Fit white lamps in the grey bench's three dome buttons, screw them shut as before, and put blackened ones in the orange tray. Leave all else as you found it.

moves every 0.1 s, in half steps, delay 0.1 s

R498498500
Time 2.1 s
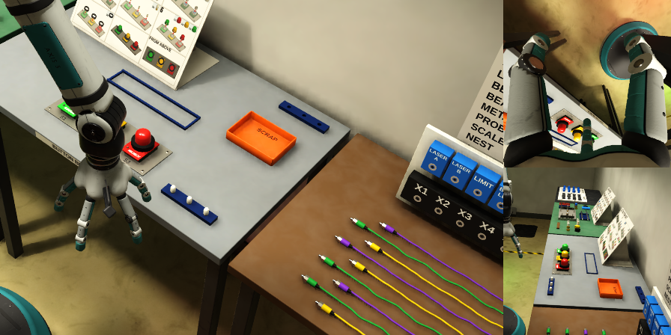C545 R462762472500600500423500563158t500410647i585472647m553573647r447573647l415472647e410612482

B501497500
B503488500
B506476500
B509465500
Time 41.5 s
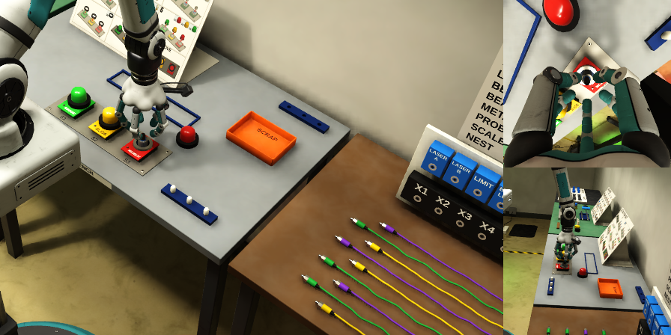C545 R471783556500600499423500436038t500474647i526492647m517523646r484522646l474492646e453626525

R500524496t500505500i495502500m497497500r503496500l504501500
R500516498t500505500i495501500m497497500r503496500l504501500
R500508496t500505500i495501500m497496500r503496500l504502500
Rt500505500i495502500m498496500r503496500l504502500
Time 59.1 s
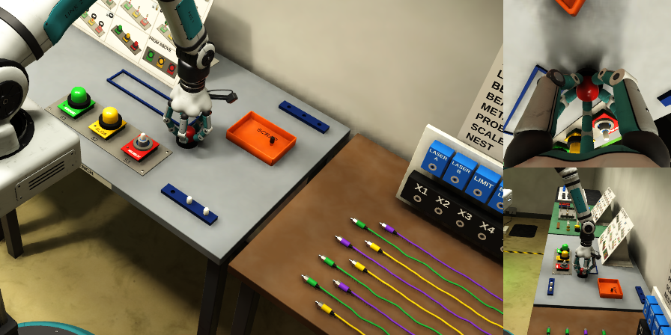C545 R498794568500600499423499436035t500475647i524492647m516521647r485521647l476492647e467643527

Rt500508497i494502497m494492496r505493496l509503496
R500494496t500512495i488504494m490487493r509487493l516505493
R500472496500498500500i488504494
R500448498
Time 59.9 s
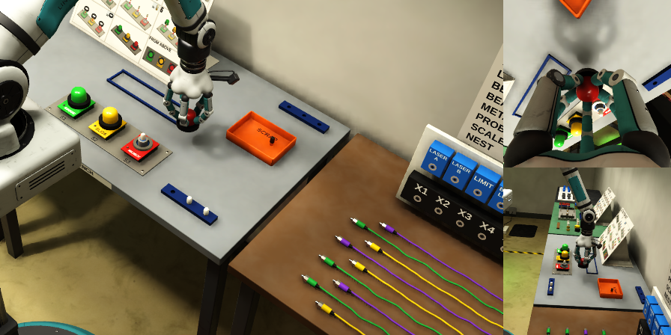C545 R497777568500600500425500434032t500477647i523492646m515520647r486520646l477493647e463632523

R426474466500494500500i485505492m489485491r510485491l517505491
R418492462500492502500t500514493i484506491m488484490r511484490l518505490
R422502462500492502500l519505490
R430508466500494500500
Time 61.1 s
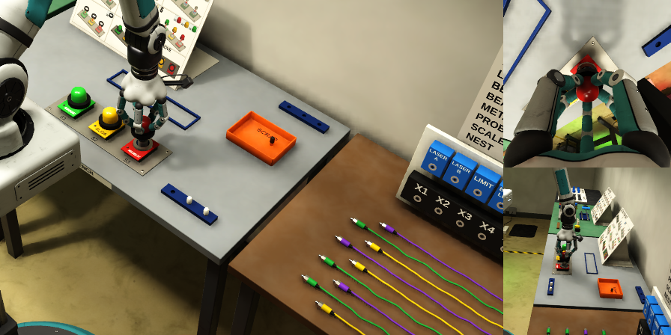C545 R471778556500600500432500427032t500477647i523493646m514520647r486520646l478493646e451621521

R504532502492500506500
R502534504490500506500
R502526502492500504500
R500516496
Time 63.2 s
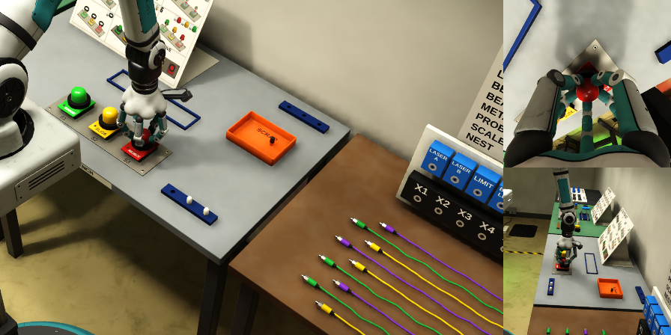C545 R472788556500600499432499427033t500476647i523492646m515521647r486520647l477493647e455630527

Rt500501500i499500500m500499500r500499500l501500500
Rt500499500i501500500m500501500r500501500l499500500
R500500496500502500500m500501500
Rt500499499i501500499m500500499r500500499l500500499
Rm501501499r499501499l499500499
Rt500495500i505499500m503504500r497504500l496498500
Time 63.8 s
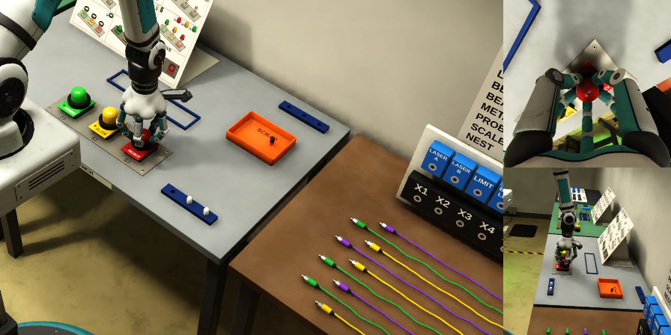C545 R472789556500600499431499428036t500475647i525492646m515522647r485521647l475493647e455630527

R500498498t500490500i508497501m505507500r495507500l491497500
R500498498502502500500t500489500i511496501m506508500r494508500l490496500
Rt500490500i511496501m506508500r494508500l490497500
Ri507498500m504504500
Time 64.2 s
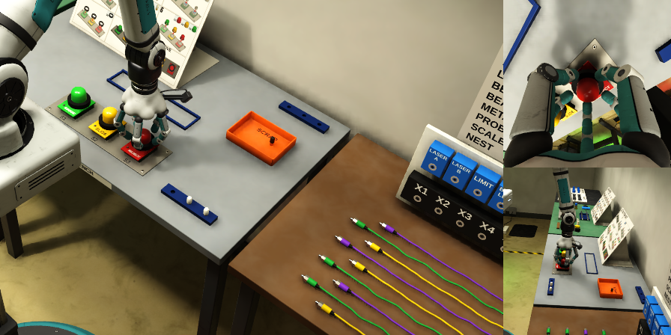C545 R471789556500600500430500428058t500463647i535488647m522530647r479530646l465489646e455630527

Ri503499500m502502500
R500504498l499499500
R500510496500498500500
R500512496
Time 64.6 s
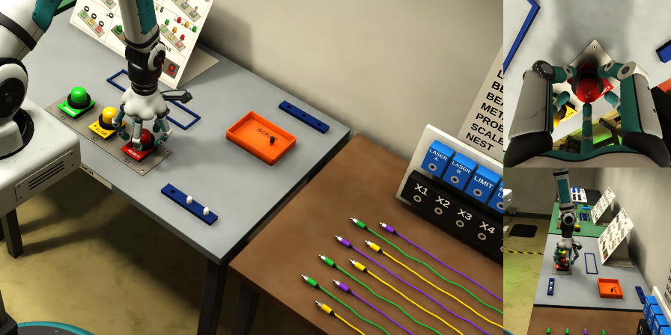C545 R471790556500600500431500428064t500460647i538488647m524532647r477533646l462488647e455631527

R500510496500498500500
hold
R500500498
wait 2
Rt500504500i497501500m498497500r502497500l503501500
Rt500505500i495502500m497496500r503496500l505502500
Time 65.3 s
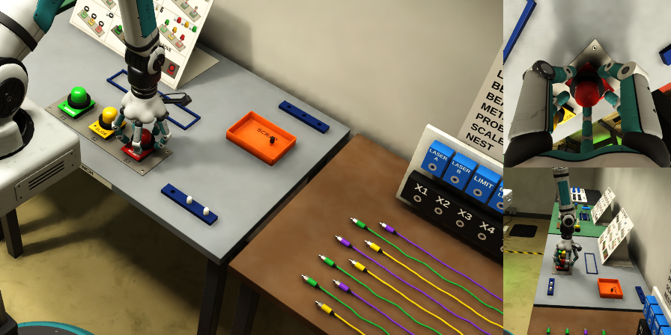C545 R471791556500600500431500427064t500460647i538488647m524532647r477533646l462488647e455632528

Rt500505500m497496500
R500498498500508500500t500505500i495502500m497496500r503496500l505502500
R500498498500544500500t500500499i495501500m497496500r503496500l505502500
R500498496500584500500t500502500i499500500m499499500r500499500l501500500
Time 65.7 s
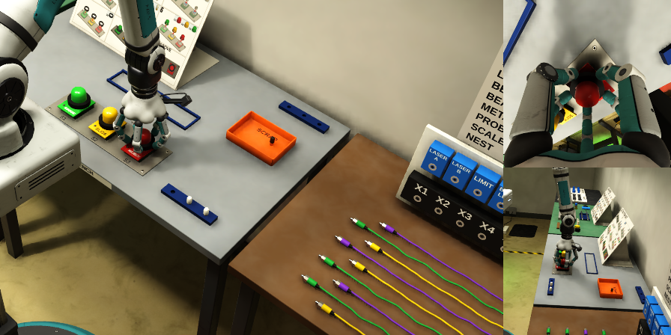C545 R471791556500600500430500429055t500465647i534489647m521529647r479529647l467489647e455632528

R500498496500602500500t500506498i495502498m496495498r502496498l505501498
R500500498500606500500t500507498i494503497m495495497r503495498l507501497
R500500498500606500500
R500498498500604500500
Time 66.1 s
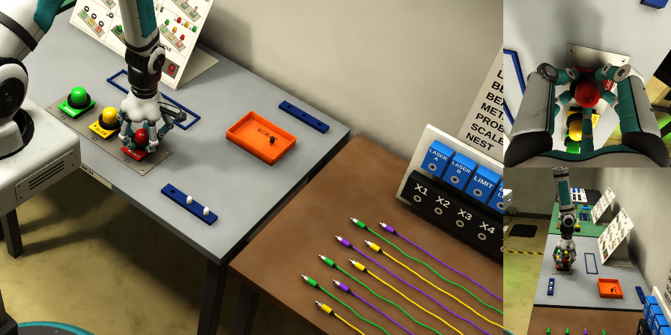C545 R471792556500600500400500501053t500465647i532489646m521528647r480528646l467490647e455632528

R500498498500604500500
R500498498500606500500
R500498498500606500500
R500498498500606500500
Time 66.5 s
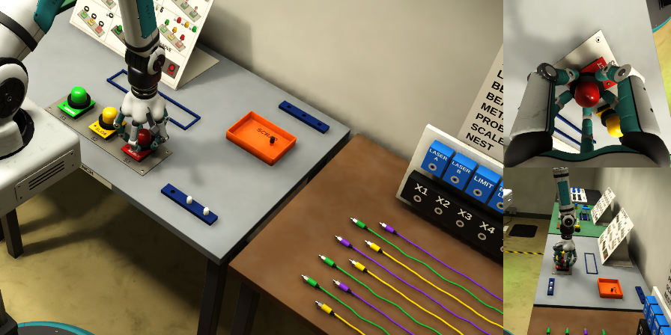C545 R471792556500600500424500564053t500465647i532490646m521528647r480528646l467490647e455632528

R500498498500606500500
R500498498500606500500
R500498498500604500500
R500498498500604500500
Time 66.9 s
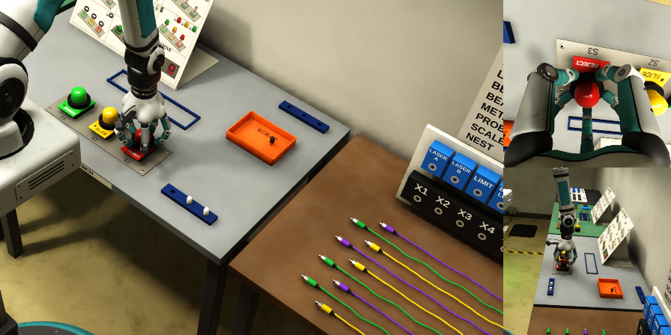C545 R471792556500600500493500600053t500465647i532490646m521528647r480528646l467490647e455632528

R500498498500606500500
R500498498500606500500
R500498496502606500500
R500498496502606500500
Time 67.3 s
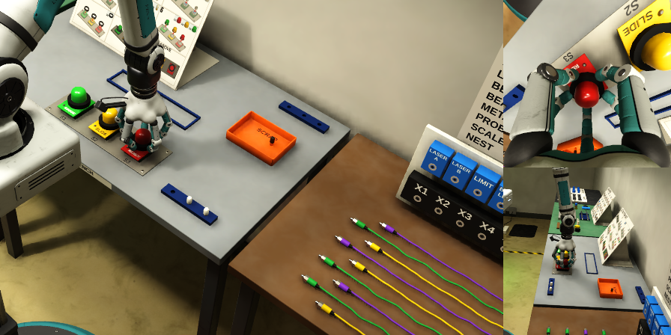C545 R471792556500600500573500569053t500465647i532490646m520528646r480528647l467490647e455632528

R500498498500606500500
R500498498500604500500
R500498496500604500500
R500498496502606500500r504495498l507501498
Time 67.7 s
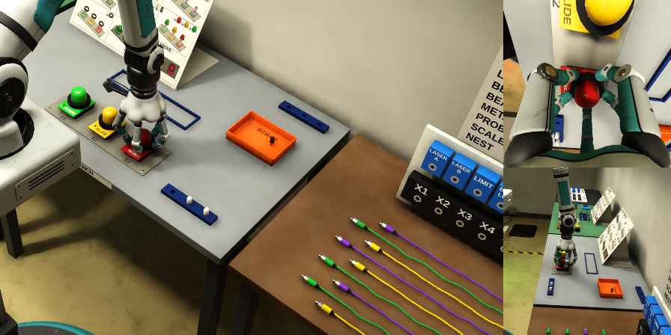C545 R471792556501600500600499497053t500466647i532490646m520528647r480528647l467490647e455632528

R500498496502606500500
R500498496500606500500
R500498498500606500500
R500498498500604500500
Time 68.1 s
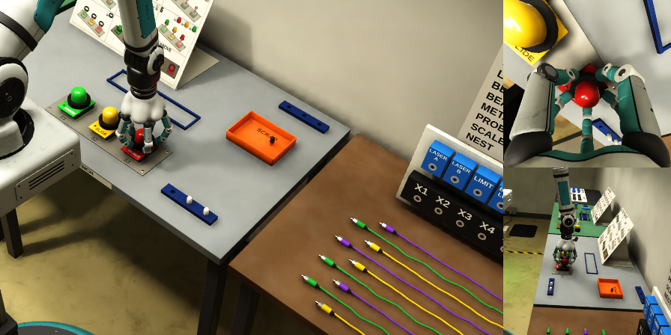C545 R471792556500600500574500433053t500465647i532490646m521528647r480528646l467490646e455632528

R500498496500604500500
R500498496500606500500
R500498498500606500500
R500498498500578500500
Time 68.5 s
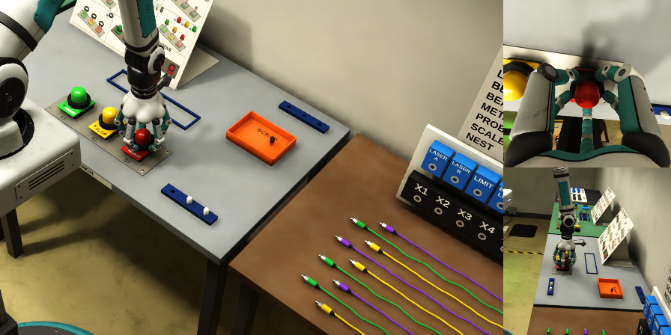C545 R471792556500600499494499400053t500465647i532490646m521528647r480528646l467490646e455632528

R500498496502534500500
R500498496502508500500
hold
Ri495502499m495496498
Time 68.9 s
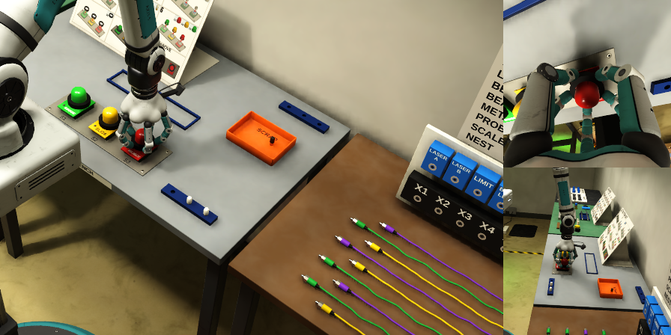C545 R471792556500600500469500405053t500465647i533489646m521528646r480528646l467490647e456632528

Rt500502499i498501499m497498499r502498499l503500499
Rt500499500i500500499m501500500r500501500l499500500
R500498498500498500500i501500500
Rm501501500r499501500
R500498498500472500500t500499500i501500500l499500500
R500498498500430500500t500498500i501499500m501502500r499501500l498499500
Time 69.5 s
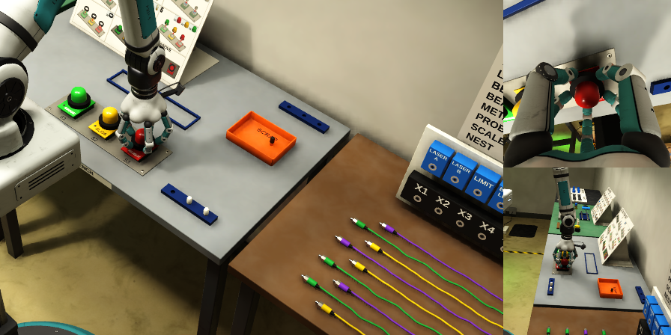C545 R471792556500600500478500402056t500464647i534489646m522529647r479529647l466489647e455632528

R500498498500402500500t500496500i503499500m502503500r498503500l496499500
R500498498500396500500i503499500l497499500
R500498498500396500500l498499500
R500498496502394500500m500501500
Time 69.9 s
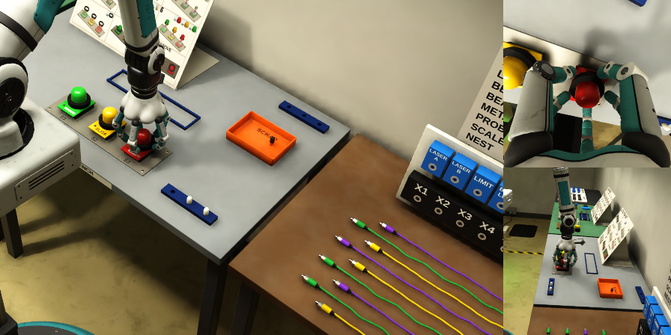C545 R471792556500600499551499414063t500460647i537488646m524532647r477532647l462488647e455632528

R500498496502394500500
R502498498500396500500
R500498498500396500500
R500498498500394500500
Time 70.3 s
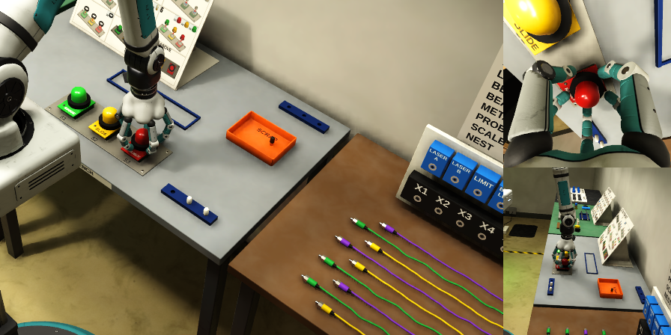C545 R471792556500600500597500476064t500460647i538488646m523532647r477532647l462488647e455632528

R500498498500394500500
R500498498500396500500
R500498496500396500500
R500498496500394500500
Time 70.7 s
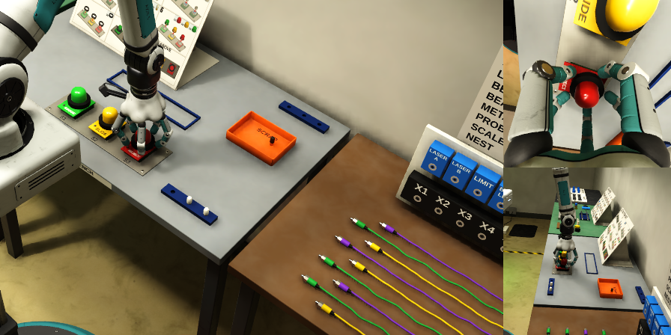C545 R471792556500600500585500552064t500460647i538488646m523532647r477532647l462488647e455632528

R502498498500394500500
R502498498500396500500
R500500498500396500500
R500500498500394500500
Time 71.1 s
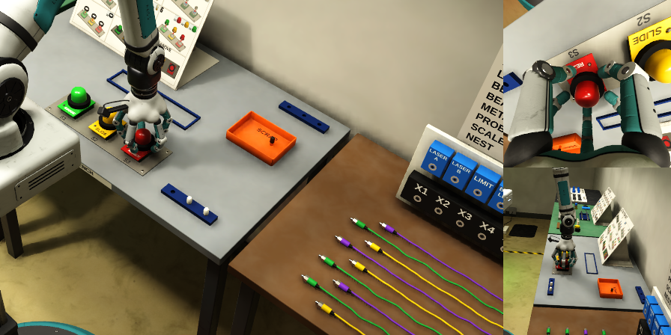C545 R472792556500600500523500597064t500460647i538488646m523532647r477532647l462488647e455632528

R500498498500394500500
R500498496500396500500
R500498496500396500500
R500498498500394500500
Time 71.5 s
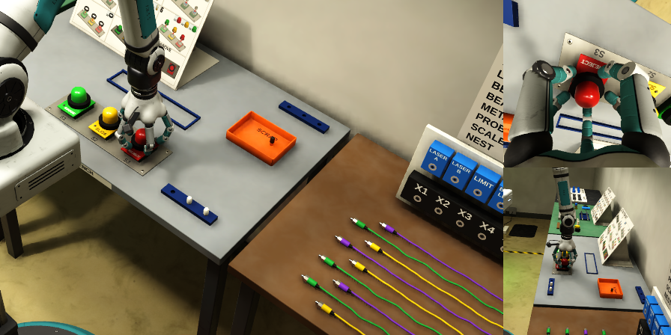C545 R471792556500600500455500589064t500460647i538488646m523532647r477532647l462488647e455632528

R500498498500394500500
R500498498500396500500
R500498498500396500500
R500498498500414500500
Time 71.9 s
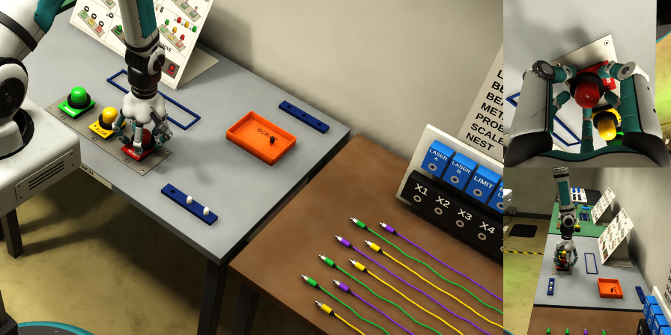C545 R471792556500600500402500521064t500460647i538488646m523532647r477532647l462488647e455632528

R500498496500456500500
hold
hold
hold
Rt500504500i497501500m498497500r502497500l504501500
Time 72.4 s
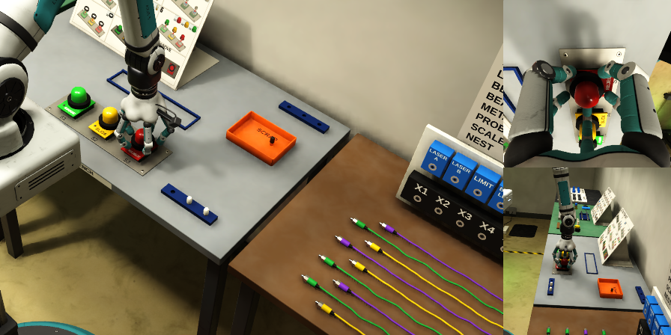C545 R471792556500600499400500502064t500460647i538488646m523532647r477532647l462488647e455632528

Rt500506500i496501500m497496500r503496500l505501500
Rt500506500i496501500m497496500r503496500l505502500
R500498498500508500500t500506500i496501500m497496500r503496500l505502500
R500498498500546500500t500501500i496501500m497496500r503496500l501500500
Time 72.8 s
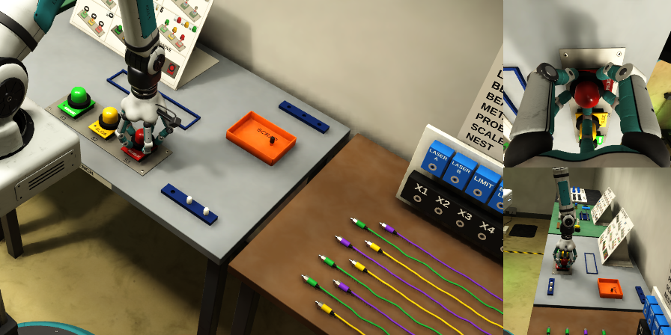C545 R471792556500600500400500503054t500465647i534489647m521529647r479529647l466489647e455632528

R500500498502584500500t500503499i498501499m498498499r501497499l504501499
R500500498502602500500t500506497i494502497m496495497r503494497l508502497
R500498498500604500500
R500498498500604500500i494502498
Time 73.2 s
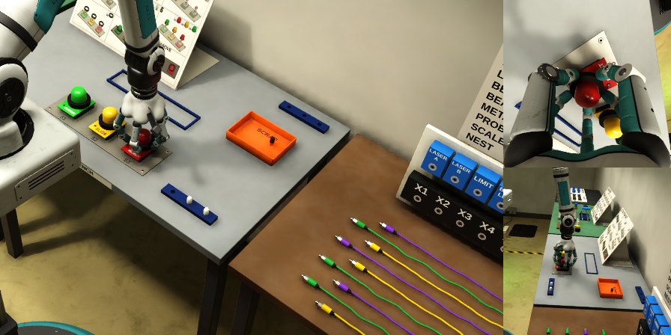C545 R471792556500600500426500568052t500466647i533489646m520527646r480528646l467489647e455632528

R500498498500606500500
R500498498500606500500
R500498498500606500500
R500498498500606500500
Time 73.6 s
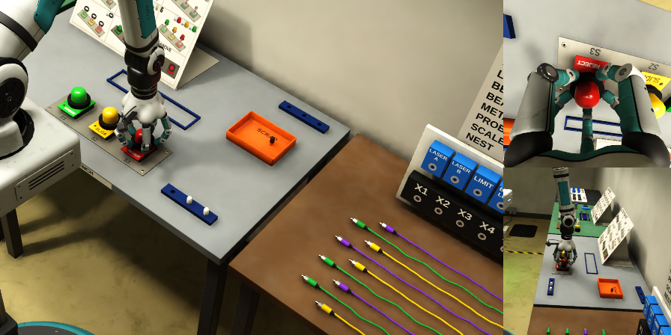C545 R471792556500600500487500599052t500466647i533489646m520527646r480528646l467489647e455632528

R500498498500604500500
R500498498502604500500
R500498496502606500500
R500498496500606500500
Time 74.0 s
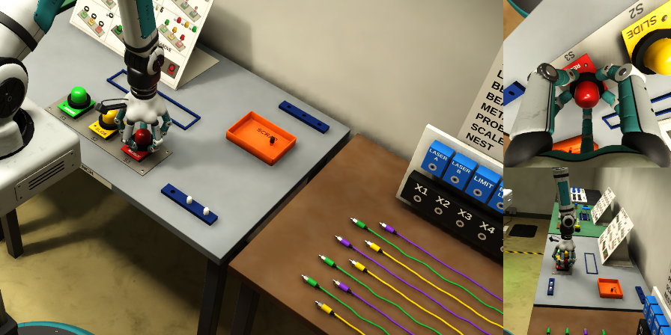C545 R471792556500600500569500573052t500466646i533489646m520528646r480528646l467489647e455632528

R500498498500606500500
R500498498500606500500
R500498498502604500500
R500498498502604500500
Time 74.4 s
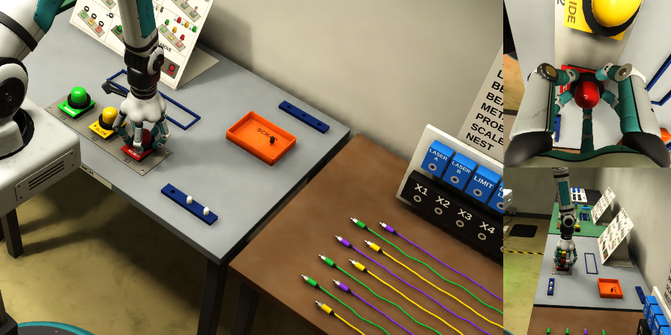C545 R471792556500600500600500502052t500466646i533489646m520528646r480528646l467489647e455633528

R500498498500606500500
R500498498500606500500t500505499i495503499r502493498
R500498496500604500500
R500498496500604500500
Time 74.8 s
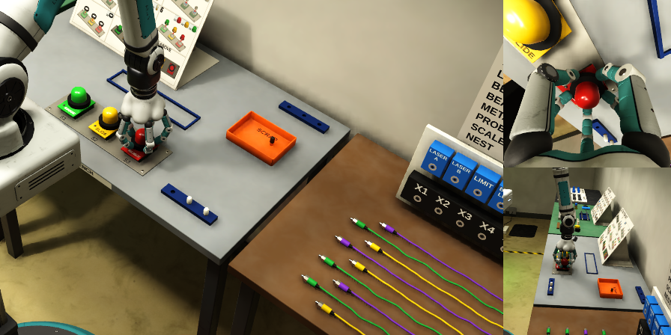C545 R471792556500600500572500430052t500466647i534490646m520528646r480528646l467489647e455633528

R500498496500606500500
R500498496500606500500
R500498498500606500500
R500498498500602500500
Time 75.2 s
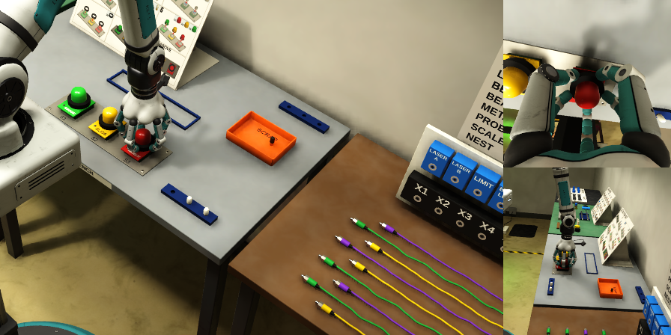C545 R471792556500600499500499400052t500466647i534490646m520528646r480528646l467489647e455633528

R500498496500570500500
R500498496500528500500
Ri494502498r503495498
hold
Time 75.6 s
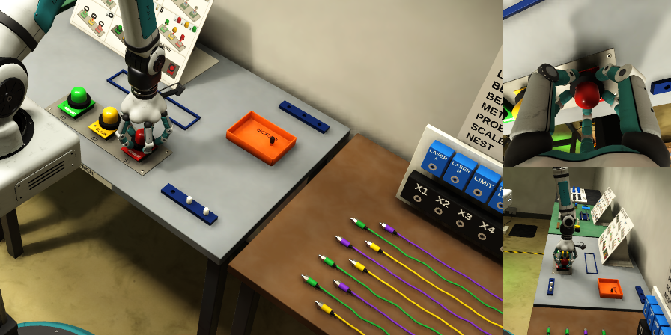C545 R471792556500600500469500405052t500466647i533490646m520528646r480528646l467489647e455633528

Rt500504498i495501498l505502498
Rt500502499i498501499m499498499r501498499l502501499
Rt500499500i501500500m501500500r499500500l500500501
Rm501501500l499500500
R500498498500496500500i501500500r499501500
R500498498500464500500t500499500i501500500m501501500l499500499
R500498498500422500500t500498500i502500500m501502500r499502500l498499500
R500498498502400500500t500495500i504499500m502504500r498503500l496499500
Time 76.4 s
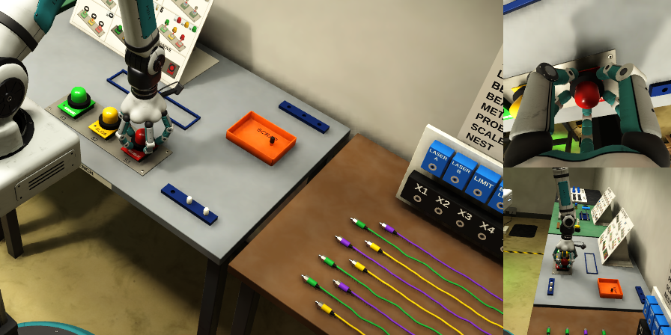C545 R471792556500600499488499401056t500464647i535489646m522529646r479529646l465488647e455633528

R500498498502394500500i502499500m502503500
R500498498500394500500m501501500
R500498498500396500500
R500498498500396500500
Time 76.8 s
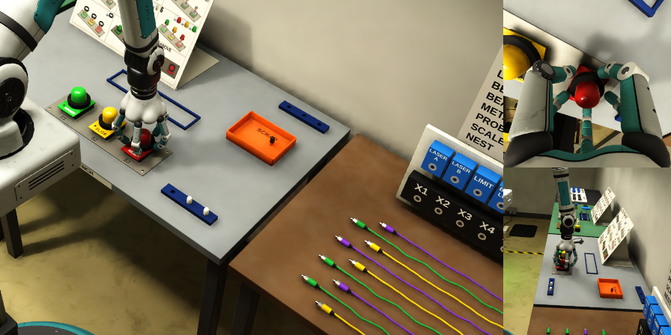C545 R471792556500600500563500422064t500459647i538488646m523532646r477532647l462487647e455633528

R502498496500394500500t500501500
R502498496500394500500
R500498498500396500500
R500498498500396500500
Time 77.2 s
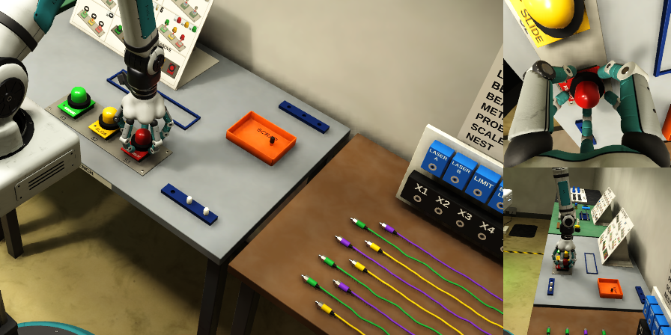C545 R472792556500600500598500480063t500460647i538488646m523532646r477532647l461487647e455632528

R500498498500394500500
R500498498500394500500
R500500498500396500500
R500500496500396500500
